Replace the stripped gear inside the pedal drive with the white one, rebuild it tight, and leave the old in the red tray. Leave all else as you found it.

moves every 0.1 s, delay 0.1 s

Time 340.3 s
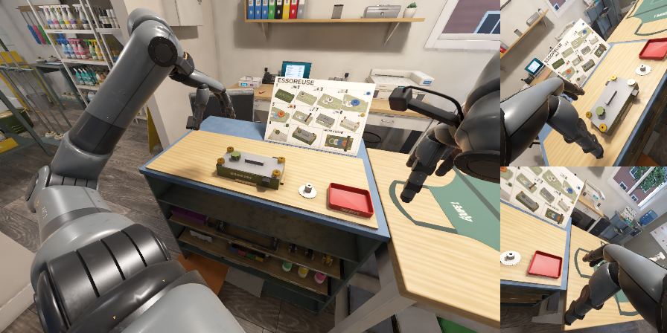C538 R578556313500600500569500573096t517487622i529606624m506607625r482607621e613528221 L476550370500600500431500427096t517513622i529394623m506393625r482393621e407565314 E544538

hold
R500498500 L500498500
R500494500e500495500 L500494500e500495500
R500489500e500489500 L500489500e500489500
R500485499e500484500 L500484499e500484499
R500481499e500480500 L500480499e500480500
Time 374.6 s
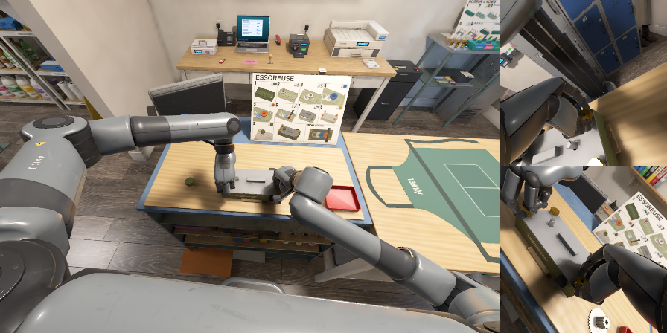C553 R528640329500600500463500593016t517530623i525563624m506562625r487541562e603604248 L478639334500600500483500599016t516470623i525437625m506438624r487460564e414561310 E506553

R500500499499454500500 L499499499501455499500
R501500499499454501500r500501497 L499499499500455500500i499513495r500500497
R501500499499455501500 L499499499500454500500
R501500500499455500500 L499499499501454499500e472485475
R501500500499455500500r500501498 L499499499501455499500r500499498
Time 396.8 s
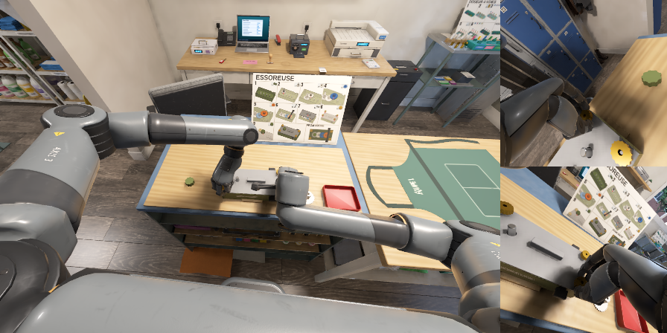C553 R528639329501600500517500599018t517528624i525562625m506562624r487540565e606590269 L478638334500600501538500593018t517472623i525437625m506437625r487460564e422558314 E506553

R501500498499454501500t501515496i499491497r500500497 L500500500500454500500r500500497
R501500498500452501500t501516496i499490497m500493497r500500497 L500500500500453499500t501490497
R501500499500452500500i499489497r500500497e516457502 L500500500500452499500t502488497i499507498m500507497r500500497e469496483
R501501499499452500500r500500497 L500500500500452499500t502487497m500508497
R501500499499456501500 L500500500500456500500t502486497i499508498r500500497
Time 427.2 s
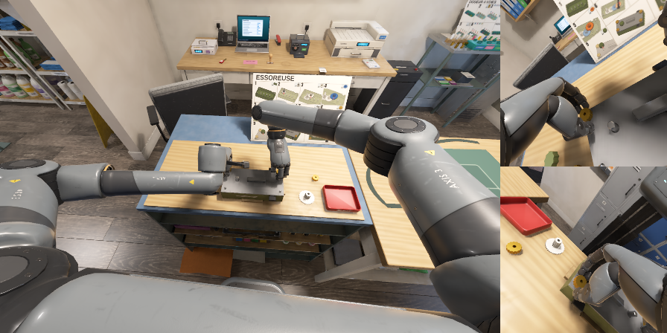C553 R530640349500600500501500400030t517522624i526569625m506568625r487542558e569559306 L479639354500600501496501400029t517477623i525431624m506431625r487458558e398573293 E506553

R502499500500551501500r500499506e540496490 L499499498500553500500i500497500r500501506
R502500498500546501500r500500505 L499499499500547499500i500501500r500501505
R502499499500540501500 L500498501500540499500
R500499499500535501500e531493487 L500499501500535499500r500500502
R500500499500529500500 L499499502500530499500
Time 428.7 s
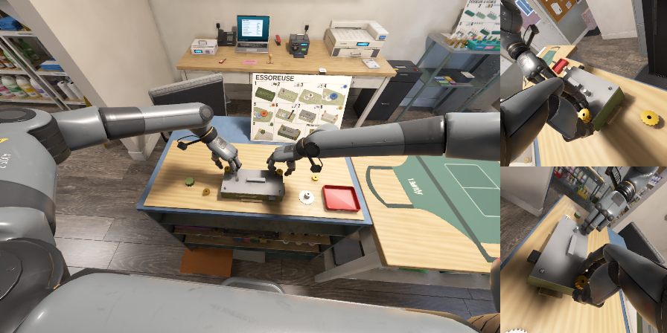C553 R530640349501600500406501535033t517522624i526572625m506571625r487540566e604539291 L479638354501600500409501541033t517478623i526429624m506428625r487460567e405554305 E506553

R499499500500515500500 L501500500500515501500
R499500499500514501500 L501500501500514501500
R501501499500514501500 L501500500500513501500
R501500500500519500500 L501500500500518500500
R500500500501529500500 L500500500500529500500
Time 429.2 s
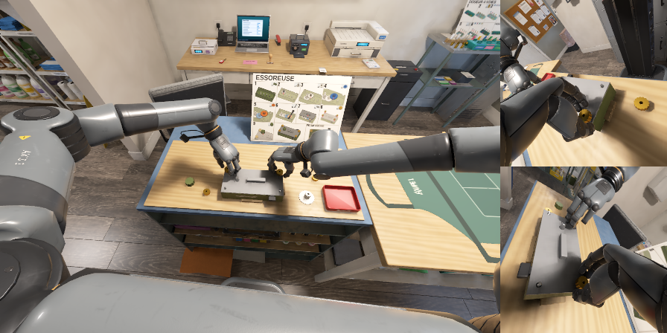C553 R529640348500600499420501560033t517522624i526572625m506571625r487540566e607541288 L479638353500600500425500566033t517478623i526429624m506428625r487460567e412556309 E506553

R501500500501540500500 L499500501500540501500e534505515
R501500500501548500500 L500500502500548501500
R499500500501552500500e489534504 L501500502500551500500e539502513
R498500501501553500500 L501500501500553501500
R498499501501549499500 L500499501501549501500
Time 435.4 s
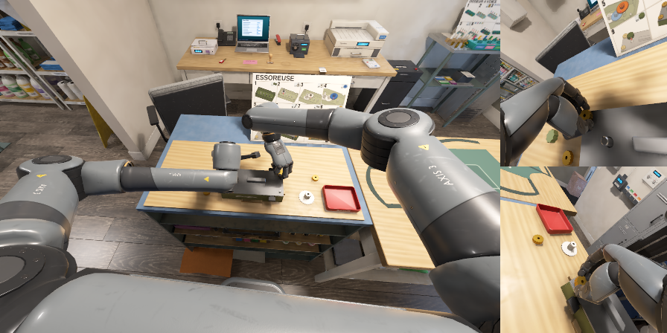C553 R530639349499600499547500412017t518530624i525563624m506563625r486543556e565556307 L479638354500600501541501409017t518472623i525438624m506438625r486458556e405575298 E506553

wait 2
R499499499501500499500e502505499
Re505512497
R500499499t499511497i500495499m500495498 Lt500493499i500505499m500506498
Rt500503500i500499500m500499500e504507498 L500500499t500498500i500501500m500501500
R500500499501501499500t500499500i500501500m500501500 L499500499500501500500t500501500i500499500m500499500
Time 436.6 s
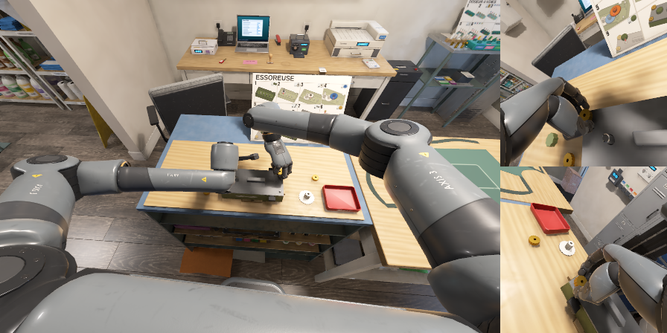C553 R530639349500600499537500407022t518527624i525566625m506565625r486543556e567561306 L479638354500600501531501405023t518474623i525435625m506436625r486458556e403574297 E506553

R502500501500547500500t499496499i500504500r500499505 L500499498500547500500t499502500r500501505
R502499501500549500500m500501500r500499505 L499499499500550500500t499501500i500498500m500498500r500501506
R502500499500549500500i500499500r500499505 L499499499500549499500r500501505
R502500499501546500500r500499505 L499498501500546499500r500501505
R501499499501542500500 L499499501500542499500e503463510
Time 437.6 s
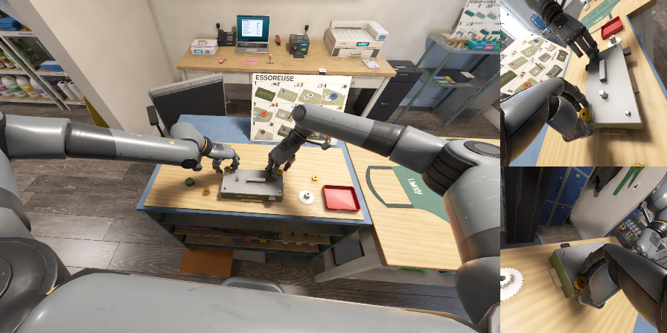C553 R530640349500600500410500455033t517522623i526571625m506572625r487541566e596562294 L478639354499600501408500461034t517478623i526428625m506428625r487460567e396544298 E506553

R500500499501529500500 L500499500499530500500
R501500500500535500500e523487483 L501499499499536500500
R501500500500537500500 L500499499500537500500
R501500500501535500500 L500500500500536500500
R500500499501532500500 L500500500499533500500
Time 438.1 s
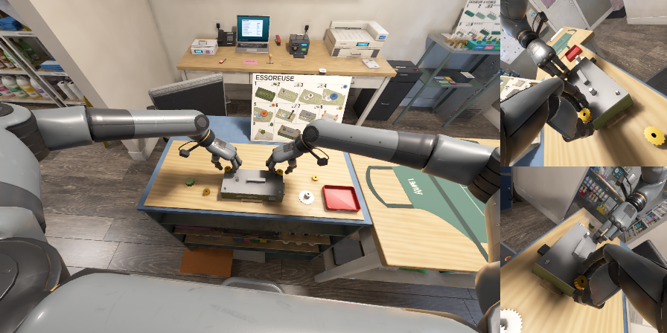C553 R530640349501600500401501514033t517522623i526571625m506572625r487541566e608557287 L479638354500600501402500520034t517478623i526428625m506428625r487460567e402550303 E506553

R499500500501529500500 L500500500499529500500
R499500500500526500500 L500500500500526501500e521506513
R499500500500524500500 L500500500500524501500
R499500499501527500500 L500500500500527501500
R499501499501532500500 L500500500500532501500
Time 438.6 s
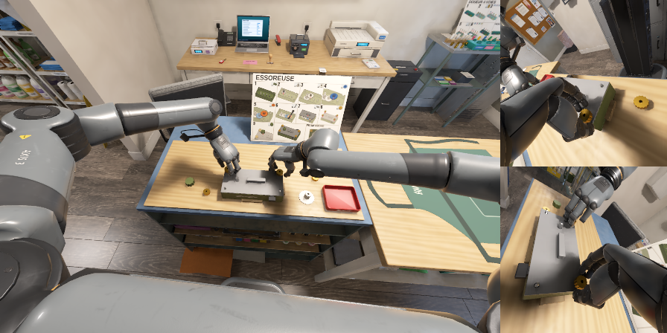C553 R530639349501600499422502563033t517522623i526571625m506572625r487541566e613557281 L479638354500600500427500568034t517478623i526428625m506428625r487460567e413556310 E506553

R499501500501539500500 L500500501500539501500e533503514
R499500500501546500500 L500500502500545501500
R500500500501550500500 L501500502500549501500e538497512
R499500500501551500500 L501500501500550501500
R499500501500545499500e471525515 L500500501501545501500e522496506
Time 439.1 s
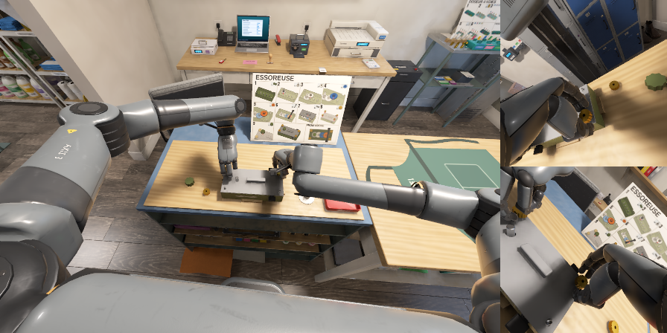C553 R529640348500600499488501599033t517522623i526571625m506572625r487541566e609575278 L479638354501600500496500600034t517478623i526428625m506428625r487460567e430558317 E506553

R499500501500537499500 L500501499501537501500
R499500501500524499500 L499500499500523501500
R500500500 L500500499500509500500
R500500500499502499500
L500500500
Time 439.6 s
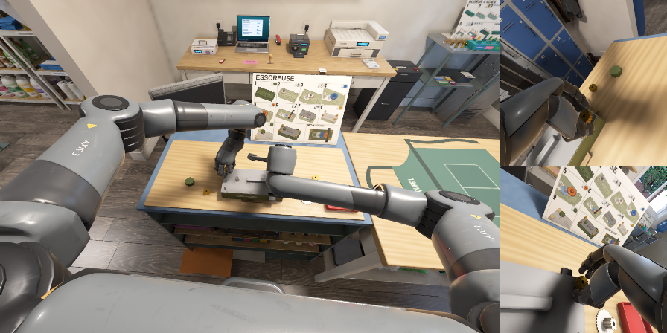C553 R529639349499600499544501590033t517522623i526571625m506572625r487541566e599584282 L479638354500600500550500587034t517478623i526428625m506428625r487460567e437556318 E506553

R500500500m500498499 Lm500501500
Rt500504500i500495500m500494499 Lt500496500i500505500m500505500
R500500500 L500499499
R500500500501499500500m500495500 Lm500505500
Rt500503500i500495500m500496500 L500500499500499501500t500497500i500505500m500505500
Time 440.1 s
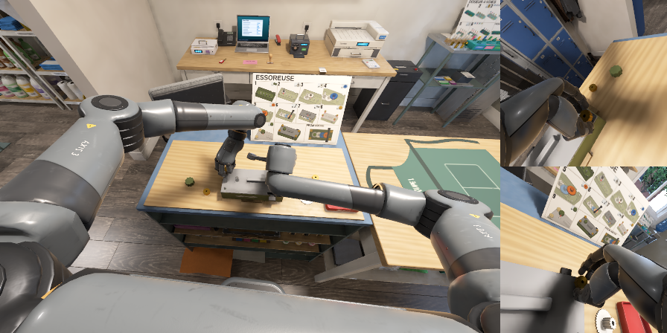C553 R529639349500600499544501590026t517525623i525567625m506566624r487541566e598584283 L479638354500600500550500587026t517475623i525432625m506432625r487460567e437556318 E506553

R500500500500499500500t500503500i500495500m500496500 Lt500497500i500505500m500505500
Rm500495500 L500500500500499500500t500500501i500505500m500505500
Rt500503500i500495500m500501500 Lt500502500i500505500m500505500
R500500499500499500500i500498499m500499499 Lt500499500i500501500m500501500
R500500499500492500500t501508498i500496498m500496498r500500498 L500500500500493500500t501492498i500503499m500503498r500500499
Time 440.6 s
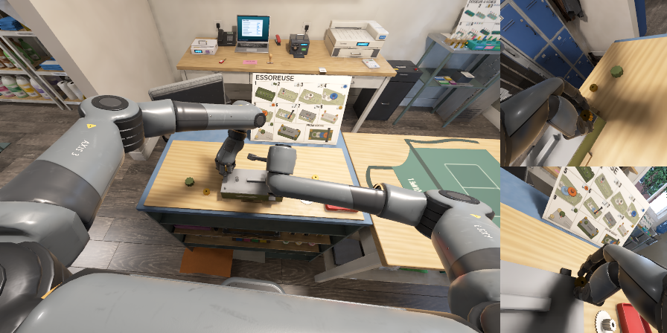C553 R529639349500600500542500591020t517527623i525563625m506564625r487541566e598584283 L479638354500600500549500587021t517475624i525438625m506438625r487460567e437556318 E506553

R500500499500483500500t501512497i500494498m500493498r500500497 L500500500500482500500t501486497i500505498m500505497r500500497
R500500499500471500500t501509497m500495498e521482492 L500500500500471500500t502484496i499507497m500508496e491500498
R500500499500461500500t500509498m500495499r500500497 L500500500500461500500r500500497
R500500498500456500500m500495498r500500497 L500499500500456500500t502485496i499508498m500508497r500500497
R500500498500454500500t500511497i499493498m500494498e521470492 L499499500500455499500r500500497e471497492
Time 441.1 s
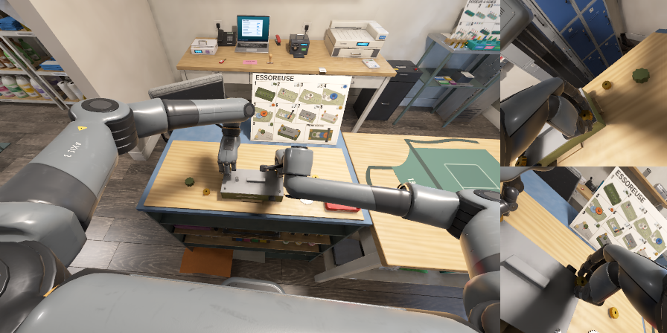C553 R529640349501600500493500600018t517528623i525563625m506562624r487541563e607577279 L479638353499600500500500600017t517472623i525438624m506438624r487460563e432557317 E506553

R500500498499454500500t501513497i499492498r500500497 L499500500500454499500r500500497
R501500498499454501500i499491497m500493497 L499500500500454500500r500500497
R501500499499459501500r500501497 L499499500500459500500e467492486
R501500499499466501500m500492497 L499499500501465499500r500499498
R501500499499470500500 L499500500501469499500
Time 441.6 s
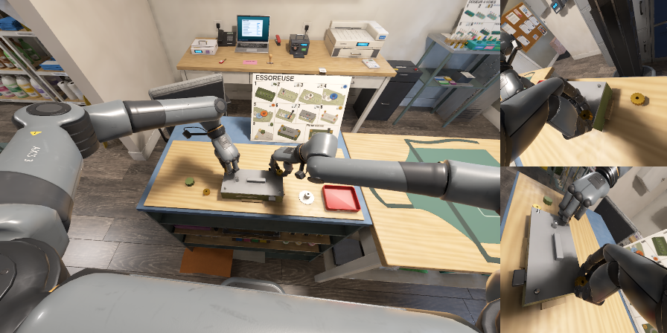C553 R529640348501600500422500563017t517529623i525563625m506563624r487541559e613559280 L479638353499600499427500568017t516472623i525438625m506438625r487460559e416555311 E506553

R501500500500471500500t501513496r500501498 L499500499500471500500
R501500500500471500500 L499500499500471500500r500499499e479488487
R501500500499466500500e489519509 L499500500501467500500
R501500499499461500500 L498500500501462500500
R501499499499463500500 L498500500500464500500r500499499
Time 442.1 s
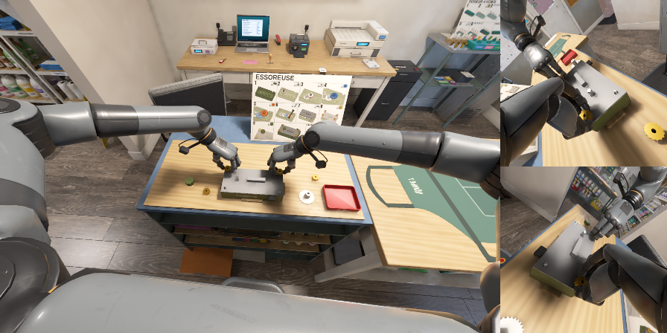C553 R530639349500600501400500507017t517529623i525563625m506562624r486542556e608554287 L479638354499600500401499514017t516471623i525438625m506438625r487458557e404549305 E506553

R500499499499468500500 L498500500500469500500
R500500500499473500500 L498500500501472500500e499474497
R500499500500477500500 L498500499501476500500e499482497
R500499499500479499500 L499500498500480500500e491504492
R500499500500478499500 L500500498500479500500e481529484
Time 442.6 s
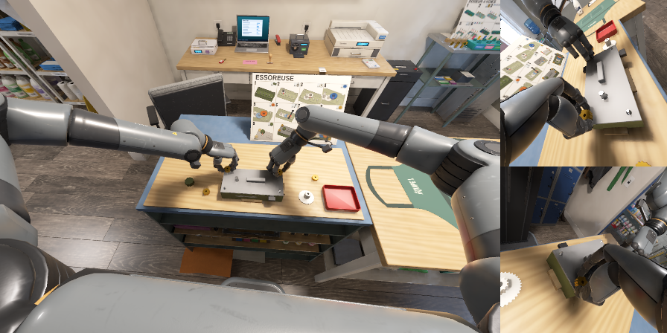C553 R530639349499600501411499454017t516529623i525562624m506563624r486542556e597561294 L479638354499600500408499460017t517471623i525438625m506438625r486457557e400538301 E506553

R500500500500474499500 L500500498501475500500
R500499500500468499500 L499500498501468500500
R500499500500462500500 L499501498501461500500
R500500500500457500500e461495516 L499500499501456500500
R500500500500455499500 L500500499501454500500
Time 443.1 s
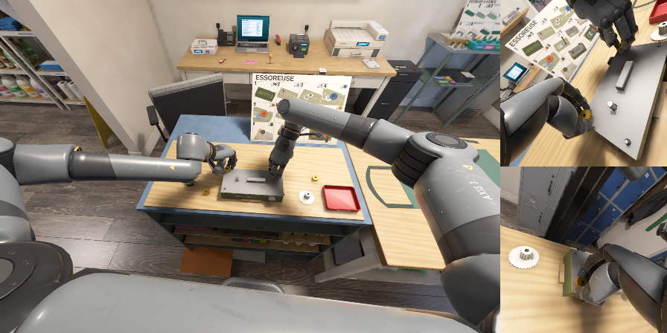C553 R530640349499600500453499411017t517529623i525562624m506562624r486542556e584564301 L479638354500600500447500415017t517471623i525438625m506437625r486457557e392556292 E506553

R499499501500455499500 L500500499501454500500
R499499500500455500500e474496507 L500500499500454501500e522526514
R499500500501459500500 L500500499500458501500
R499500500501466500500 L500500499500466501500
R499499499501477500500 L500500499500477501500
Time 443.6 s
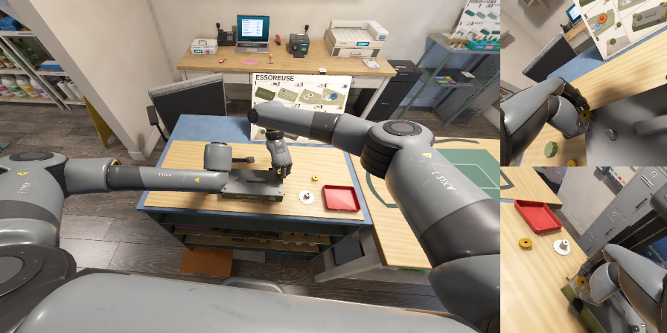C553 R530639349499600499533500406017t517529623i525562624m506562624r486542556e568561306 L479638354501600501528500404017t517471623i525438625m506438625r486457557e400571296 E506553

R499500499500490499500 L500500499500490501500
hold
hold
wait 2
Rt501507498i500496499m500497499 Lt500493499i500505499m500504499
R500499499t501500500i500500501m500499500 Lt500501500i500501500m500501500
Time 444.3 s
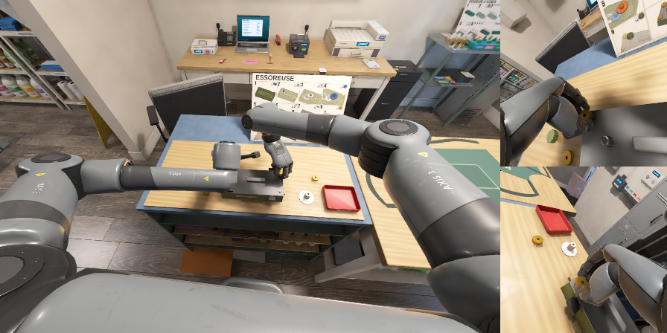C553 R530639349500600499546499411017t517528623i525562624m506562624r486542556e566561306 L479638354500600501541501409017t517472623i525438625m506438625r486457557e405575299 E506553

Rt500499500i500501500m500501500 L500500499500501500500i500499500m500499500
R500500499500503500500t500499500i500502500m500502500 L500500499500503500500t500501500i500498500m500498500e498495501
R500500500500513500500t499499500i500502500m500503500 L500500499500513500500t500502500i500498500m500498500
R500500501500525500500t500498500i500503500m500503500e504500498 L500500499500525500500t500503500i500497500m500497500
R500500500500538500500t500495500i501507500m500507500r500499504 L500500498500538500500t500506500i501492499m500492499r500501504
R500500501501547500500r500498506 L499499497500548500500t500504500i501492499r500502506
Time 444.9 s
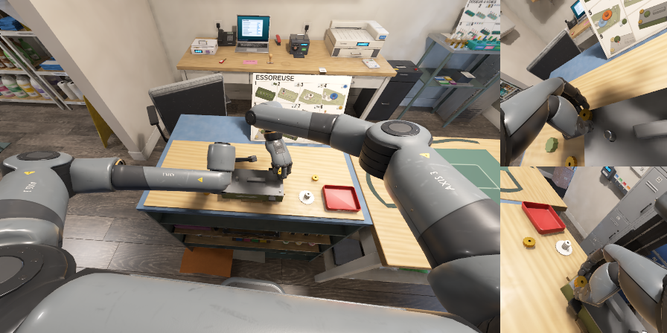C553 R530639349500600499528499404023t517526623i525565625m506565625r486542556e567561306 L479638354500600501522501402023t517474623i525434625m506435625r486457557e401571297 E506553

R502500500500551500500t500498500m500505500r500497507e533501492 L498499498500551499500t500502500i500495500m500495500r500503507e478469486
R502499499500552501500r500499506 L499498500500551499500i500499500r500501505
R502499499500546501500r500500504 L499499501500547499500r500500504
R502500499500540501500r500501503e537496485 L500499501500541499500i500501500
R500500499500535501500 L500498501500534499500r500500502
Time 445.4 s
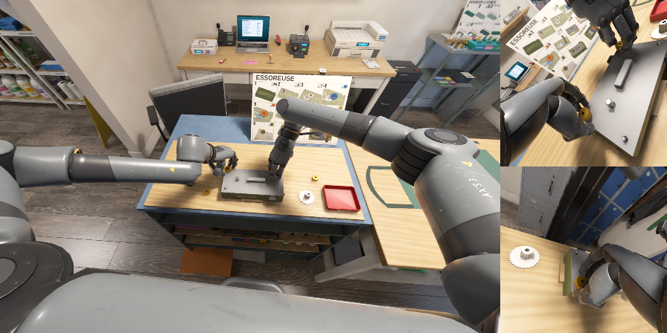C553 R530639349500600500440500420033t517522623i526571625m506571625r487540565e585562301 L479639353499600500435499424034t517478623i526428625m506428625r487460565e392555292 E506553

R499499499500528501500 L499498503500527499500
R499500498500523501500 L499499503500523500500e518473517
R500500498500522500500 L499499503500522501500e513489512
R500500499500522500500 L500499500500523501500
R500500500501526500500e519490487 L501499499499527500500e503519504
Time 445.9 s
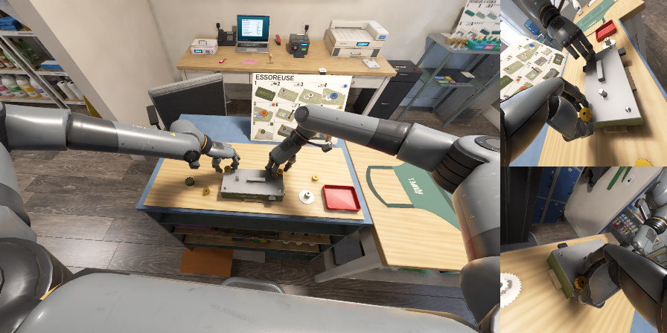C553 R530639349500600500407500463032t517522623i526571625m506571625r487541566e598559294 L479638354499600501405499468033t517478623i526428625m506428625r487460566e398541300 E506553

R500501499501535500500 L500500499499536500500
R501500500500540500500e521480484 L499500499499540500500
R501500500500536500500 L501499500499536500500
R500500500501530500500 L501499501500531500500
R499500499501528500500e509498491 L500501500500528500500
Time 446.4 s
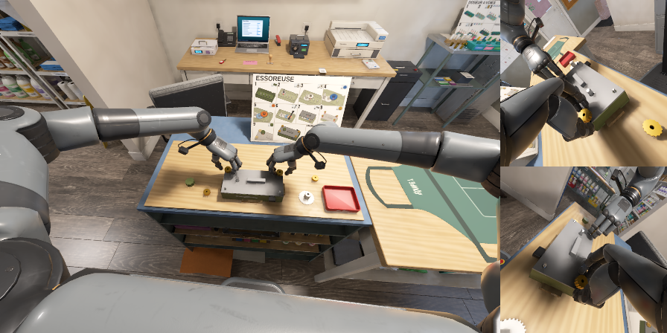C553 R530640349501600500403501525033t517522623i526571625m506571625r487541566e608552287 L479639354500600500405500531033t517478623i526428625m506428625r487460566e404553305 E506553

R498499499501527501500 L500500500500527500500
R498500498501529501500e513534480 L500500500500530501500
R499500499500535500500 L500499501500536501500
R502501500500543499500 L500500502500542501500
R501500501501549499500 L500501502500548501500e539502515
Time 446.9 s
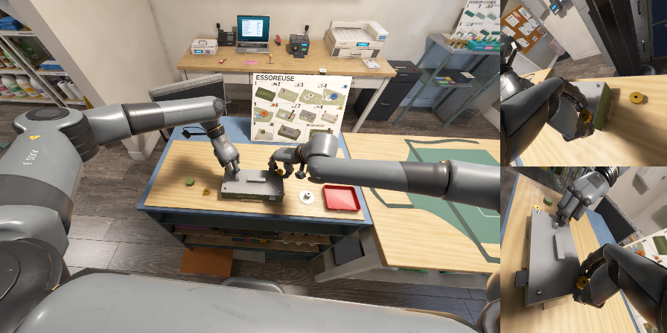C553 R529639348500600499432501573033t517522623i526571625m506571625r487541566e614561279 L479638354501600500438500579033t517478623i526428625m506428625r487460566e416558311 E506553

R499500501502552500500 L500501502500551501500e541495514
R499500501501553500500 L500500501501552501500
R500500501501549499500 L501499500501548501500
R499500501500540498500 L500500499500540501500e517495504
R499500501500528498500 L499500499501528501500
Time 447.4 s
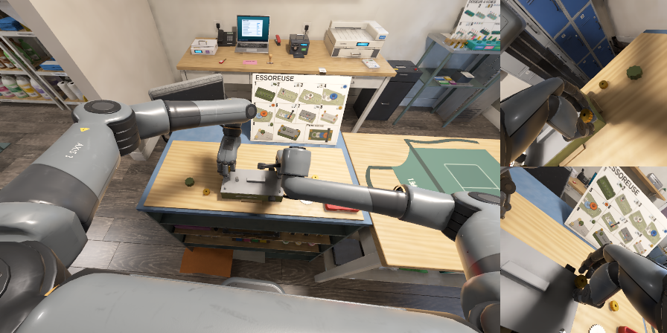C553 R529639348499600500520501598033t517522623i526571625m506571625r487541566e604581279 L479638354501600500527500596033t517478623i526428625m506428625r487460566e434558317 E506553

R500501500500513499500 L500500499501513501500
L500500500
hold
R500500500500500499500
hold
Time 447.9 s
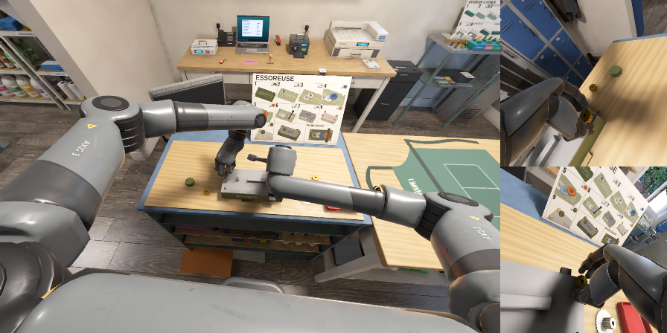C553 R529640349500600500543500590033t517522623i526571625m506571625r487541566e598585282 L479638354500600500550500586033t517478623i526428625m506428625r487460566e437556318 E506553

hold
R500500500499500500500t500504500i499495500m500495500 Lt500495500i499505500m500506500
R500499501 L499500499500499500500
R500499501500499500500t500504500i499495500m500495500 Li499506500m500506500
Rt500503500i499494500m500495500 Lt500496500i499506500m500506500
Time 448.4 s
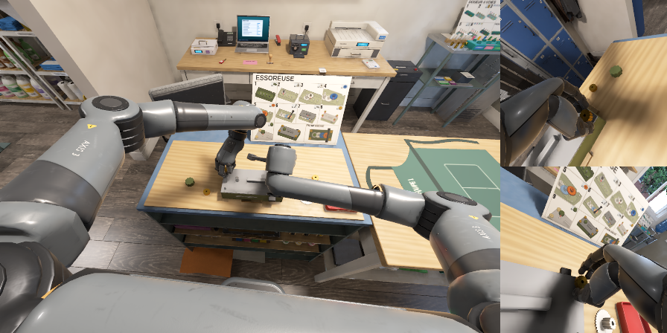C553 R529640349500600499544501590027t517525623i525568625m506568625r487541566e598585282 L479638354500600500550500587026t517475623i525432625m506432625r487460566e436556318 E506553

R500500500500499500500t500503500i499494500m500495500 L500500500500499500500t500501500i499506500m500506500
Rt500503500i499494500m500495500 Li499506500m500506500
Rt499500500i500498500m500499500 Lt500499500i500502500m500501500
R500500499500497500500t500506499i500496499m500498499r500500499 L500500500500497500500t501492499i500503499m500503498r500500499
R500501499500488500500t501512497i499493497m500495497r500500497 L500500500500488500500t501486497i500506498m500506497r500500497
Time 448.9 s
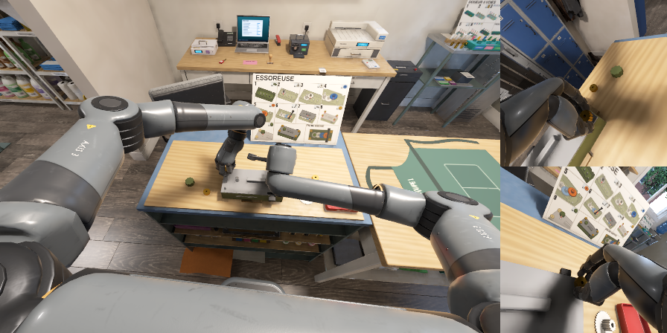C553 R529639349500600499542500591020t517527624i525563626m506563625r487541566e598585282 L479638354500600500549500587021t517475624i525438625m506438626r487460566e436557318 E506553

R500501499500477500500t501516496i499491497m500493497 L500500500500477500500t501483496i499508497m500508496
R500500498500464500500m500493497r500500497 L500500500500464500500t501487497i499507498m500507497r500500497
R500500498499455500500t501515496i499491497m500492497r500500497e529473488 L500500500500455499500t501490497i500505498m500506497r500500497e479501495
R501500498499451501500 L500500500500451499500t502489497i500506498m500507497
R501500499500450501500r500500497 L500500500500451500500t502487497m500508497r500500497
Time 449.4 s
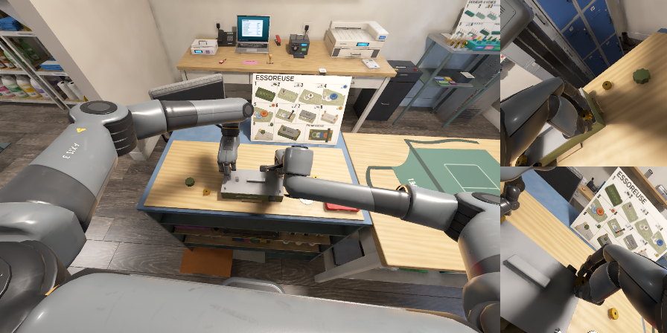C553 R529640349501600499491501600017t517529623i525562625m506563624r487541562e608577278 L479638354500600500498500600018t516472623i525439625m506437625r487460563e430558317 E506553

R501500499500453501500e511462504 L500500500500454500500t502486496i499508497m500509496r500500497e466494488
R501500499499457501500r500500497 L499500500500457499500
R501500499499461501500 L499499501500461499500r500499498
R502500500500466500500 L499499501500465499500m500509497r500499498
R502500501500469500500r500501498 L499500500501468499500e477489487
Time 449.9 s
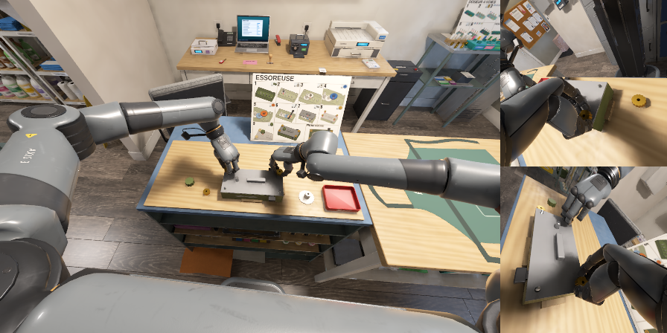C553 R529639348500600500419501559017t517529623i525562625m506563624r487541558e612557282 L479638353500600499424500565017t517471623i525438624m506437624r487460559e412555310 E506553

R501500500499469500500 L499500500501469500500
R501500500499468500500 L499500501500468500500r500499499
R501500500499465500500t500514496r500502499 L499500501500466500500
R501500500500463500500e489511507 L498500501501464501500e485478488
R500499501500466500500 L498500501501466500500
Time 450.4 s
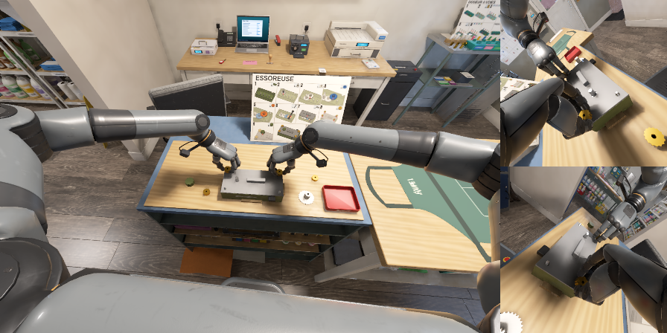C553 R530640349501600500400501501017t518529623i525562625m506563624r487542556e606556289 L479639354500600499400500507017t517471623i525438624m506437625r487458557e401549302 E506553

R500499501499471500500 L498500501501472500500
R500500501499476500500 L499500500501476500500e493495493
R499500501499477499500 L499500499500477499500e484516486
R498499500500475499500 L499500499500476499500
R499499500500472500500 L499501499501472500500
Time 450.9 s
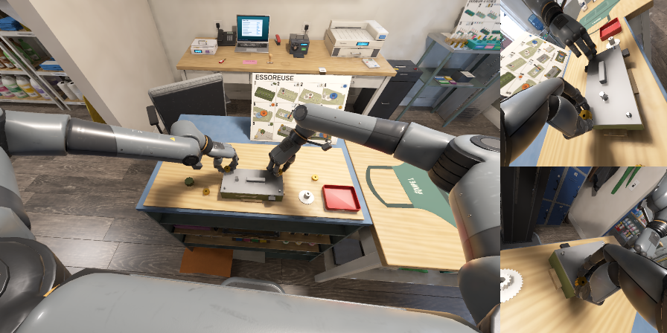C553 R530640349500600500414500449017t517529623i525562625m506563624r486543556e594560296 L479638354500600500411499455017t517471623i525438624m506437625r486458557e395545297 E506553

R500500501500466500500 L499500499501466501500
R499500501500460500500 L498500499501459501500
R498499501500455499500 L498500499501454500500
R498499501501452499500e461497513 L499500499501452500500e512532505
R498500501501451499500 L499501499501451501500
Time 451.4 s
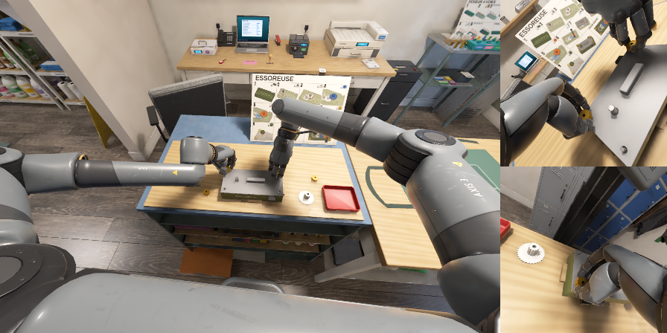C553 R530640349499600500467500406017t517529623i525561624m506563624r486543556e577563303 L479638354500600500461500408017t517471623i525438624m506437625r487458557e392563291 E506553

R498500500500453499500 L499500499500453501500e525527515
R498499500500460500500 L499499499500460501500
R498498499501471500500 L499498499500471501500
R498497499501485499500 L500498499500485501500
R498497499 L500497499
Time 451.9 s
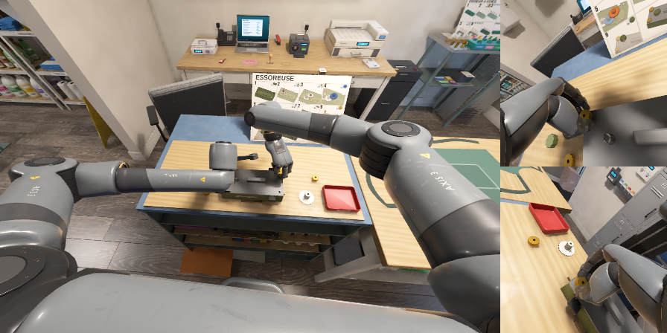C553 R530639349499600499543500410017t517529623i525561624m506563624r486543556e567561306 L479638354501600500538500408017t518471623i525438624m506437625r487458557e404576297 E506553

R499498499 Lt499490498i499506499m500508497r500499500
Lt499492498m500507497
Lt499491498
Lt500488497
R499496499 L500499498t501486496i499507497m500509496
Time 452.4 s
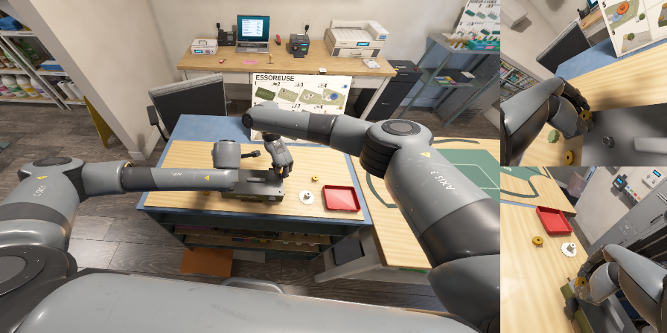C553 R530638349500600500547500412017t517529623i525561624m506563625r486543556e567561306 L479637354500600501541501409018t517472623i525439625m506437625r486457556e405577298 E506553

R499487499500502500500e505491500 L499496498
R501481499500509500500e507488501 L500493499t501486496
R506486500500526500500e512494499 L500489499m500508496
R510495500500541500500e520500496 L499488500500502500500t500490497i500504499m500506497
R512501501500548500500e527504493 L493491502500509500500m500506498
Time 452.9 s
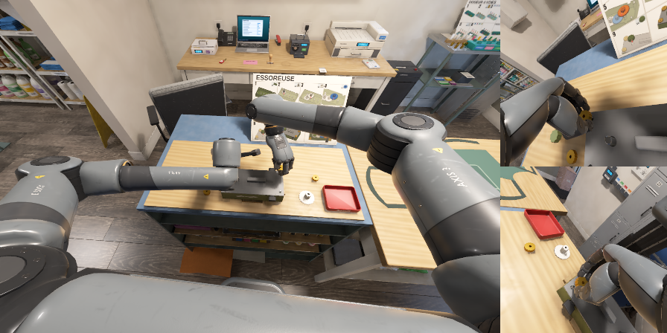C553 R531632349500600500529500404017t517529623i525561624m506563625r486543556e571557306 L479634354500600500541500409017t517472623i525439624m506438625r486457556e405576298 E506553

R511504502500549501500e532504491 L488496502500516500500t501490498
R509505501500548501500e537503486 L484503501500519500500t501488498
R509505500500548500500e541502481 L482508501500520500500t501487497i500506499m500508497
R510506500500548500500t502515496i499493498e542501478 L482511502500520500500t501485496i500506498
R511507501500548501500e542498475 L483512502500520500500i499507498m500509496
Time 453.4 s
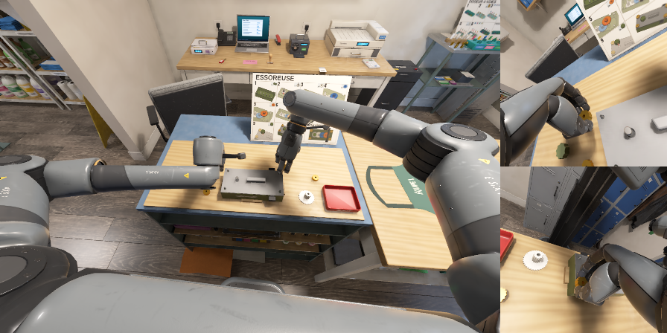C553 R536634350501600500442501419017t517529623i525561624m506563625r486543556e589559300 L472634355499600500514500401018t516472623i525439624m506437625r486457556e395568292 E506553

R511507501500548501500e541495472 L483513502500520499500
R510508501500548500500e536492473 L483513502500519499500t502486496
R509508501501548500500e532488473 L484512501500517500500
R509508500501546500500e526485476 L487512501500515500500
R508507500501539501500 L491510501501510499500
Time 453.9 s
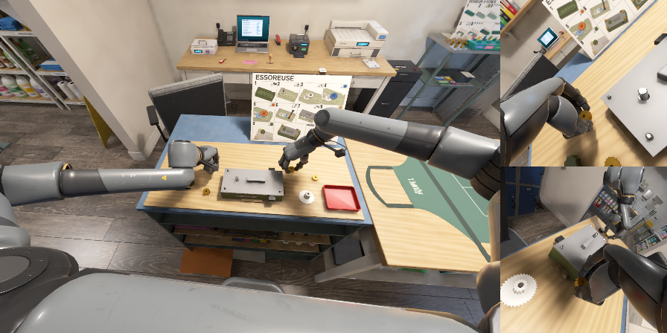C553 R542638351502600500400502497017t517529623i525561625m506563625r486543556e608555286 L463641356499600500477500403017t516472623i525439624m506438625r486457556e387561284 E506553

R507506501501533501500 L494508501500507499500
R507506501501530500500 L494508501500506500500t501488497i500505498m500507497
R506506501501529500500e510504486 L496506501t501490498i500504499m500506498
R505507500501528501500e511519483 L498506500500502500500
R505507499501527501500e510527481 L500506499
